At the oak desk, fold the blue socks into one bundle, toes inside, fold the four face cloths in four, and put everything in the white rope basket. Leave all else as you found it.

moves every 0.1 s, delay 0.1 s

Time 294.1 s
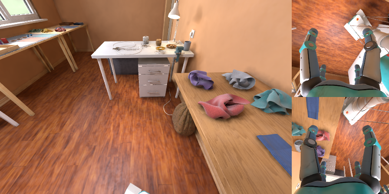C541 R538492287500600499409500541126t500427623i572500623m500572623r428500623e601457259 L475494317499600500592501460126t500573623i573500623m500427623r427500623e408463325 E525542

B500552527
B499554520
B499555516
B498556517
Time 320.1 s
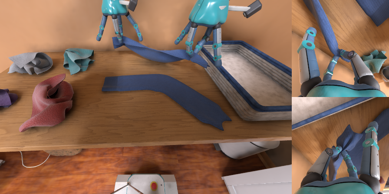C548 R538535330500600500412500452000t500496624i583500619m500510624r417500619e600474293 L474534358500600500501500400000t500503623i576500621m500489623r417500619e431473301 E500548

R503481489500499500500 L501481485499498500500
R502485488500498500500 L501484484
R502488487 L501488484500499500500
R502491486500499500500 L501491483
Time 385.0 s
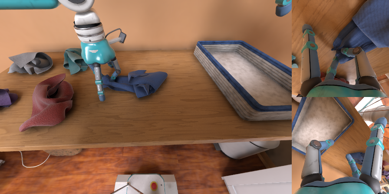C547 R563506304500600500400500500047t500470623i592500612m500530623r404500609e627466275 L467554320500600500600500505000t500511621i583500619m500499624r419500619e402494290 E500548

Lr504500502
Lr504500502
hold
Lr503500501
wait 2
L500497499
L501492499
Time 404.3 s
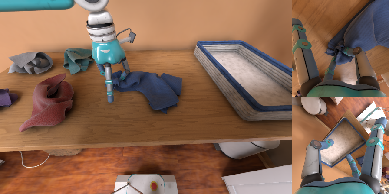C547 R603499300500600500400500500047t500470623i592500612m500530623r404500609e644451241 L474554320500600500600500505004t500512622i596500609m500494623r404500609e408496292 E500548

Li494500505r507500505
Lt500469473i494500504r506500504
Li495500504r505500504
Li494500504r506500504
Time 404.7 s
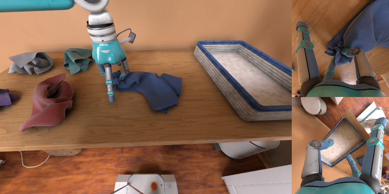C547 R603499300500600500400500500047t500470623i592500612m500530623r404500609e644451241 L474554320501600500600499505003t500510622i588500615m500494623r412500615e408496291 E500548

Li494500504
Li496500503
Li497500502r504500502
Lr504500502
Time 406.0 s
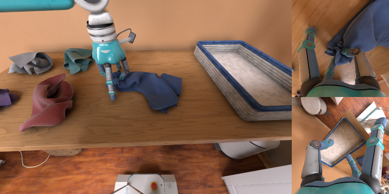C547 R603499300500600500400500500047t500470623i592500612m500530623r404500609e644451241 L474554320501600500600499505003t500510622i576500621m500494623r425500622e408496291 E500548

L501492498
L502486498
L503481498
L505477499500501498500
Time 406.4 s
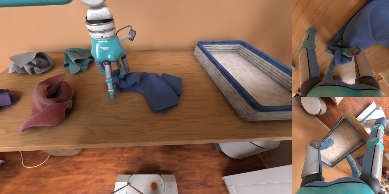C548 R603499300500600500400500500047t500470623i592500612m500530623r404500609e644451241 L475551319500600500600500505003t500510622i575500622m500494623r425500622e408495292 E500548

L506475498500501496500
L507475498501501495500
L508475498500502494500
L509476498500502494500
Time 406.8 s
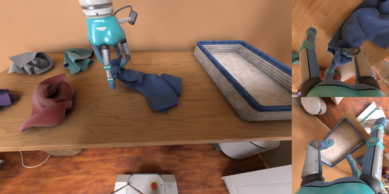C548 R603499300500600500400500500047t500470623i592500612m500530623r404500609e644451241 L478540319507600500600493503003t500510622i575500622m500494623r425500622e407490294 E500548

L511476498500502495500
L511478498500501495500
L511481498500501495500
L508486498500501497500
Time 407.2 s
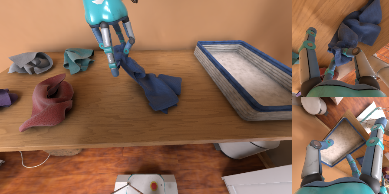C548 R603499300500600500400500500047t500470623i592500612m500530623r404500609e644451241 L482531318514599500599486501003t500510622i575500622m500494623r425500622e408487295 E500548

L506489498500501498500
L504494499
hold
hold
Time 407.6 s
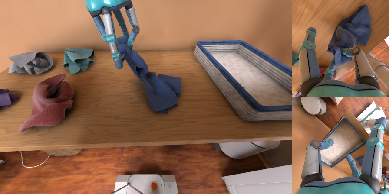C548 R603499300500600500400500500047t500470623i592500612m500530623r404500609e644451241 L485527318517599500599483500003t500510622i575500622m500494623r425500622e409486295 E500548

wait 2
L500498499
L502495499500501499500
L506491498500501498500
L510486497500502497500
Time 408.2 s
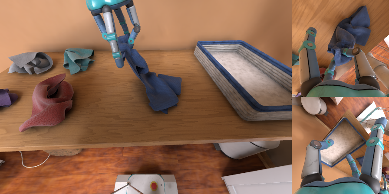C548 R603499300500600500400500500047t500470623i592500612m500530623r404500609e644451241 L486526318518598500598482499003t500510622i575500622m500494623r425500622e409486296 E500548

L513483496500503496500
L515480496500503495500m500541451
L517477496500503494500
L518476495500504494500
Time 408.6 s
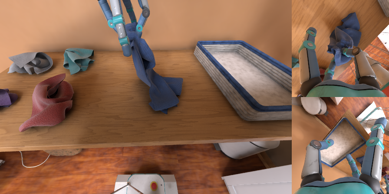C548 R603499300500600500400500500047t500470623i592500612m500530623r404500609e644451241 L492518317524597499597476496003t500510622i575500622m500494623r425500622e412484297 E500548

L517477495500504495500
L517477494499503495500
L517476494499503494500e512496503
L517476494500504494500e512495503
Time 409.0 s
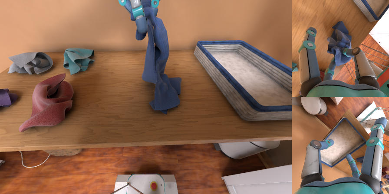C548 R603499300500600500400500500047t500470623i592500612m500530623r404500609e644451241 L500509315532595496594468491003t500510622i575500622m500495623r425500622e416480299 E500548

L517476494500504495500e512494503
L516476494499504495500
L516476493499504494500
L516476493499504494500
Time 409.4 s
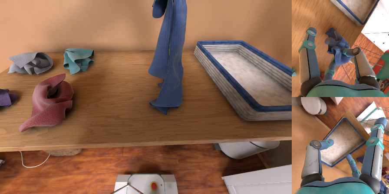C548 R603499300500600500400500500047t500470623i592500612m500530623r404500609e644451241 L507499312539592493591460486003t500510622i575500622m500495623r425500622e422478300 E500548

L516476493499504495500
L516476493499504495500
L515477492499504494500
L513479492499503495500m500540452
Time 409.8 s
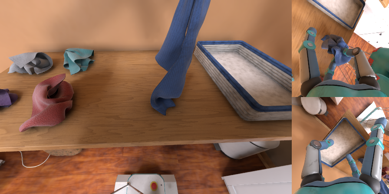C548 R603499300500600500400500500047t500470623i592500612m500530623r404500609e644451241 L515489309546588489586453481003t500511622i575500622m500495622r425500622e427474301 E500548

L512480493500503496500
L509485495500502496500
L506489496499502497500
L503494498
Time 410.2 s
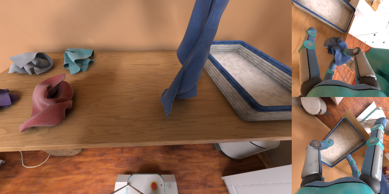C547 R603499300500600500400500500047t500470623i592500612m500530623r404500609e644451241 L519481307551585487582447479003t500511622i575500622m500495622r425500622e431471301 E500548

L501497499
hold
hold
hold
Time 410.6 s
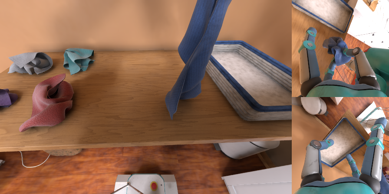C548 R603499300500600500400500500047t500470623i592500612m500530623r404500609e644451241 L520480307551585486582447478003t500511622i575500622m500495622r425500622e432471301 E500548

hold
hold
R500497499 L500497499
R500491499e500492500 L500491499e497487500
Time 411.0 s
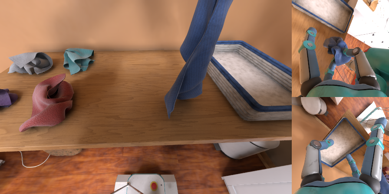C548 R603499300500600500400500500047t500470623i592500612m500530623r404500609e644451241 L520481307551585486582447478003t500511622i575500622m500495622r425500622e431471301 E500548

R500483499e500487500 L500483499e495475500
R499477499e500485501 L500477498e495470500
R499475499e500486502 L500475498e497470500
R500476499e500485501 L500476499e497472500
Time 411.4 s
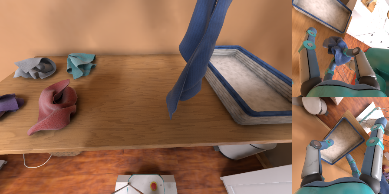C548 R603498299500600500400500500047t500470623i592500612m500530623r404500609e644453240 L521479305551585486582447478003t500511622i575500622m500495622r425500622e431468300 E500548

R500482499e501487500 L500481500e497478500
R500482499e501486500 L500481499e498479500
R500480499e501484500 L500480499e498477500
R500478499e500483501 L500479499e498477499
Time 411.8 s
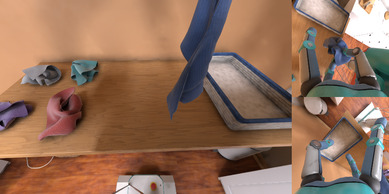C548 R603497301500600500400500499047t500470623i592500612m500530623r404500609e645453243 L521478307551585486582447479003t500511622i575500622m500495622r425500622e429463301 E500548

R500479499e500484501 L500479499e499478499
R500479499e500483500 L500479499e498476500
R500483499e501486499 L500482499e498480499
R500482499e501486500 L499482499e498479500
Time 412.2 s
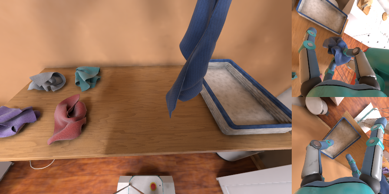C548 R601497299500600500400500500047t500470623i592500612m500530623r404500609e643455240 L519478305551585486582447478003t500511622i575500622m500495622r425500622e427463300 E500548

R500484499e501485500 L500484499e497479500
R500489499 L500489499e497483500
hold
hold
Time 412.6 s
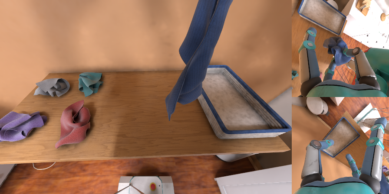C548 R599504299500600500400500499047t500470623i592500612m500530623r404500609e642461241 L517485304551585487582447479003t500511622i575500622m500495622r425500622e424466298 E500548

hold
hold
R500498499
hold
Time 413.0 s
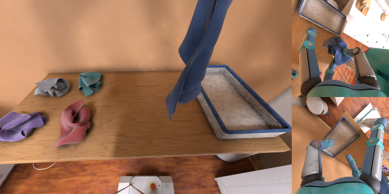C548 R601503299500600500400500499047t500470623i592500612m500530623r404500609e643460241 L519484305551585486582447479003t500511622i575500622m500495622r425500622e426465299 E500548

hold
hold
hold
hold
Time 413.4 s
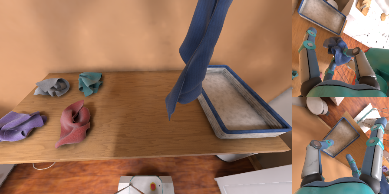C548 R601503299500600500400500499047t500470623i592500612m500530623r404500609e643460241 L519484305551585486582447479003t500511622i575500622m500495622r425500622e426465299 E500548

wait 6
R497502500501497500500
R494507500501494500500
R491512501500491500500
R488515502500489500500
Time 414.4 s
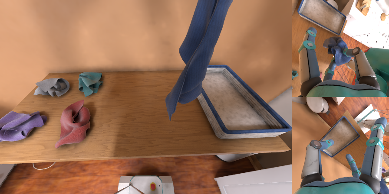C548 R600505299500600500400500493047t500470623i592500612m500530623r404500609e643461242 L519484305551585486582447479003t500511622i575500622m500495622r425500622e426465299 E500548

R486518502500487500500
R484521502500485500500
R484522502500483500500
R484522502501483500500
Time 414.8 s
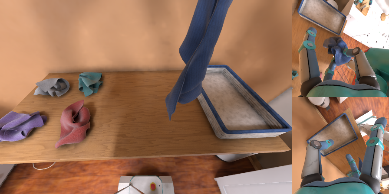C548 R593514300500600500404500472047t500470623i592500612m500530623r404500609e642468246 L519484305551585486582447479003t500511622i575500622m500495622r425500622e426465299 E500548

R484522502501484499500
R483522502500484499500
R483522502500484500500
R484521502500484500500
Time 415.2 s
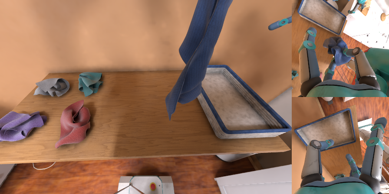C548 R586524302500600500414500449047t500470623i592500612m500530623r404500609e639476252 L519484305551585486582447479003t500511622i575500622m500495622r425500622e426464299 E500548

R486519502500485500500
R488516502501488500500
R490513501501491500500
R492509500500493500500
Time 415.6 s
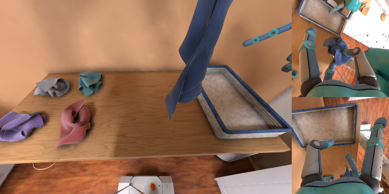C548 R580533303500600501426501433047t500470623i592500612m500530623r404500609e636482256 L519484305551585486582447479003t500511622i575500622m500495622r425500622e426464299 E500548

R496504499500496500500
hold
hold
hold
R499499499500500503500
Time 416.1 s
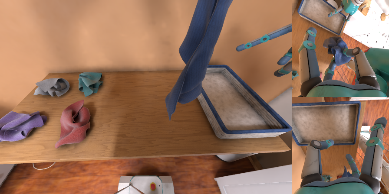C548 R579535303500600501429501429047t500470623i592500612m500530623r404500609e635484257 L519484305551585486582447479003t500511622i575500622m500495622r425500622e426464299 E500548

R498500499500500506500
R497501498500500509500
R496502498500500513500
R495503498500500515500
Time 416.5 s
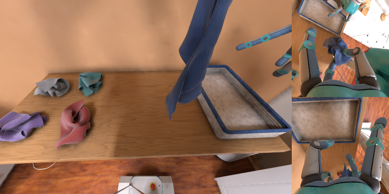C548 R577536303490599500430493429047t500470623i592500612m500530623r404500609e637485253 L519484305551585486582447479003t500511622i575500622m500495622r425500622e426465299 E500548

R494504498500500516500
R493504497500499517500
R494504497500500518500
R494504498500500518500
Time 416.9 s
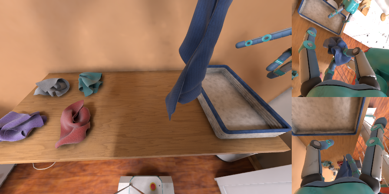C548 R574538302468595500433478429047t500470623i592500612m500530623r404500609e639487248 L519484305551585486582447479003t500511622i575500622m500495622r425500622e426465299 E500548

R494504498500500517500
R493504497500500517500
R493504498500500517500
R493504498500500517500
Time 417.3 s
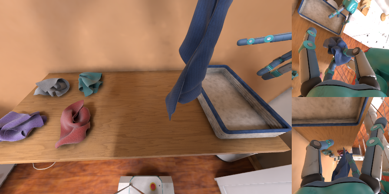C548 R571540302445583500441461429047t500470623i592500612m500530623r404500609e640491241 L519484305551585486582447479003t500511622i575500622m500495622r425500622e426465299 E500548

R493504497500500517500
R494504497500500515500
R495503498501500513500
R496502498501500511500
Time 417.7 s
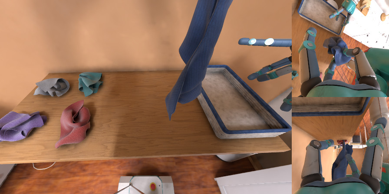C548 R568542301426567500453448429047t500470623i592500612m500530623r404500609e639499236 L519484305551585486582447479003t500511622i575500622m500495622r425500622e426465299 E500548

R497501499500500508500
hold
R499499499
hold
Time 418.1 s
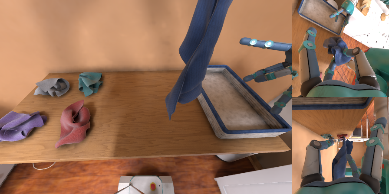C548 R566542301418558501459443429047t500470623i592500612m500530623r404500609e637504234 L519484305551585486582447479003t500511622i575500622m500495622r425500622e426464299 E500548

hold
hold
R500499499
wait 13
L504502496
R501498500499502499500 L509506493
R502498500498503498500 L514510490501501500500
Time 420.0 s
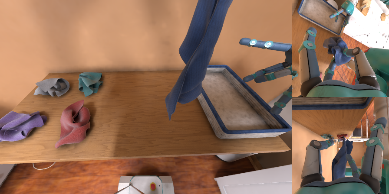C548 R566542301418558501459443429047t500470623i592500612m500530623r404500609e637504234 L519484304551585486582447479003t500511622i575500622m500495622r425500622e426465299 E500548

R502498500498504498500 L517513488501502500500
R502498500498505497500 L518515487500502500500
R502498500497505496500 L518517488500502500500
R503498500497505496500 L516518490500502500500
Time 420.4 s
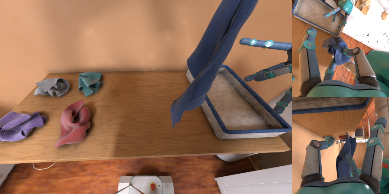C548 R567542301421561504453442434047t500470623i592500612m500530623r404500609e638502233 L526490300551585486582447477003t500511622i575500622m500495622r425500622e432467299 E500548

R503498500498505496500 L514517492500502500500
R503498500497506496500 L511517493500502500500
R503498499497506497500 L509517495500502499500
R503498499497505497500 L507517496500502499500
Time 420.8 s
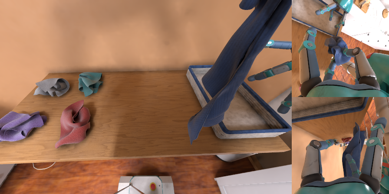C548 R569542302425566507444442440047t500470623i592500612m500530623r404500609e640498233 L533499297550585484581447474003t500511622i575500622m500495622r425500622e437471298 E500548

R503498500497506496500 L505517497501502500500
R503498500497506496500 L502516499501502500500
R503498500497506496500 L499516501500501501500
R504499500497507495500 L496515504501501501500
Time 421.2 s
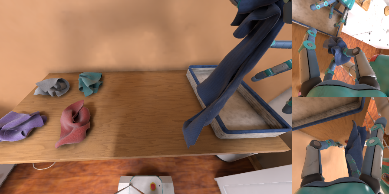C548 R570542302429570510436443448047t500470623i592500612m500530623r404500609e641495233 L535507296550585483580447472003t500511622i575500622m500495622r425500622e438476298 E500548

R504499499497507495500 L493515508501501502500
R504498499496507495500 L489515511501500502500
R504498500496508495500 L487514514501500502500
R503498500496508495500 L485514516501500502500
